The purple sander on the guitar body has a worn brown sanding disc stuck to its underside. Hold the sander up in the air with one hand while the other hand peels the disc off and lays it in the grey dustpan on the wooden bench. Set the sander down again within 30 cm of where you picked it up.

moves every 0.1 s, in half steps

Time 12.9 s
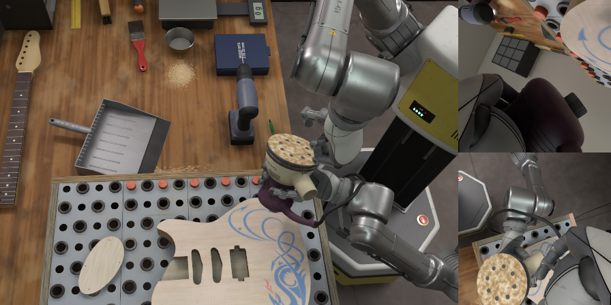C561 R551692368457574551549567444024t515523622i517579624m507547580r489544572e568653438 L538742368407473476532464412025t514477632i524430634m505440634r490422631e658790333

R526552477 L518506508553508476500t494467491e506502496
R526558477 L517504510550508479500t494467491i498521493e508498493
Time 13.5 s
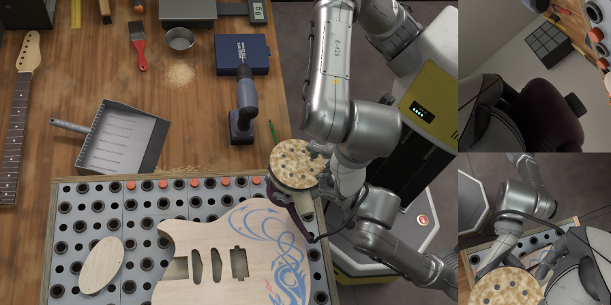C561 R557709362456574551549567444024t515523622i517579624m506547580r489544572e565657433 L541746370403498475525499403025t514477632i524431634m506440634r490422630e660793335

R506516501 Lt492467491
R505506503 L505494503502502496500t492467491m499510496
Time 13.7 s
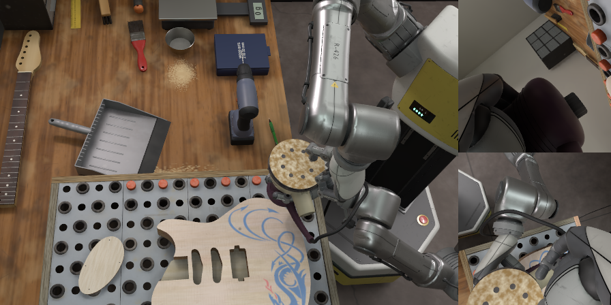C561 R557711362456574551549567444024t515523622i517579624m506547580r489544572e565657433 L541746370403499475525500403025t514477632i524431634m507440633r490422630e660794335

Lt492467491i498520494
R504498502 Lt492467491
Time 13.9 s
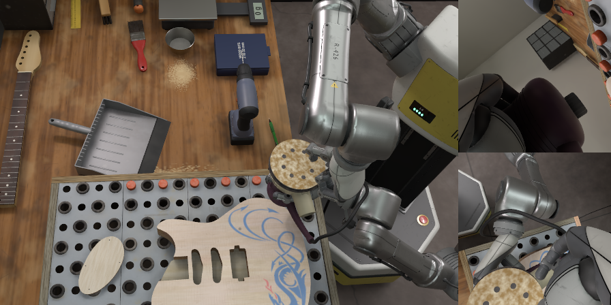C561 R557711362456575550549567444024t515523622i517579624m506547580r489544572e565657434 L541746370403499476524501403025t514477632i524430634m506440634r490422630e660794335

R504498502 Lt492467491m500511495
Lt491467491
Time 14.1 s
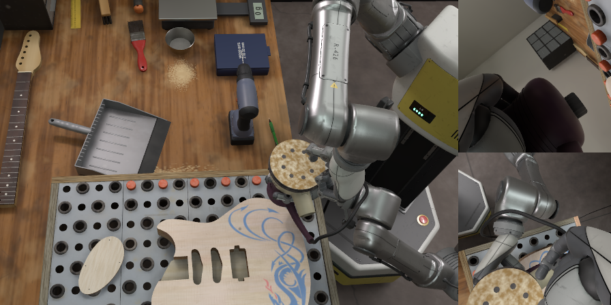C561 R557711362456575550549567444024t515523622i517579624m506547580r489544572e565657433 L541746370403499476524501403026t514477632i524430634m506440634r490422630e660794335

Lt491467491
Lt491467491
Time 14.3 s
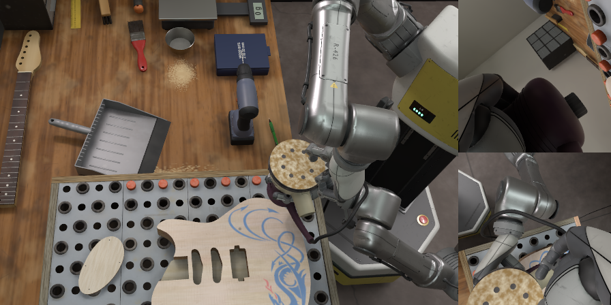C561 R557711362457575550549567444024t515523622i517579624m506547580r489544572e565657434 L541746370403499476524501403026t514477632i524430634m507440634r490422630e660794335

Lt491467491m499510495
Lt491467491
